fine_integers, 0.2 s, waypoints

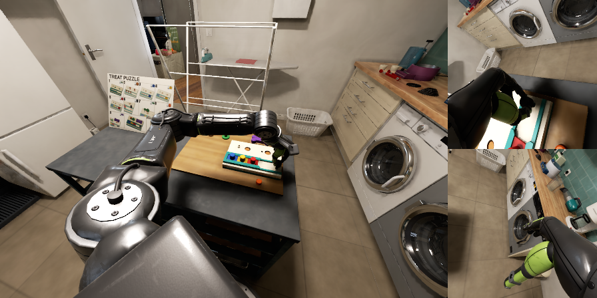R 386 -306 345, 0 0 -100, 100 0 0, 96, tips 15 -12 123, 21 106 124, 4 106 125, -13 107 122, -28 104 102. L 518 190 78, 0 0 -100, -96 30 0, 9, tips 15 -30 124, 15 -63 125, 7 -45 63, -11 -42 56, -22 -42 51. Base. Head 45 42. Camera 80 59 507, 53 53 -67, 71 -71 0
38551,-30553,34462,-22204,-22194,5,9600,1492,-1202,12306,2112,10564,12424,394,10633,12532,-1256,10668,12163,-2816,10436,10223,51840,18973,7784,-18602,25245,21,935,1480,-2953,12400,1518,-6293,12543,660,-4482,6335,-1051,-4232,5602,-2201,-4160,5076,0,0,0,7848,7326

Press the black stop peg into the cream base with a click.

38545,-30559,34469,-22208,-22199,7,9600,1492,-1200,12307,2112,10562,12425,393,10631,12533,-1256,10666,12164,-2816,10434,10224,51851,19021,7484,-18604,25248,16,0,1591,-4380,11996,1731,-4898,12122,657,-4484,6326,-1074,-4253,5590,-2128,-4084,5132,4,-3,-1,7832,7331
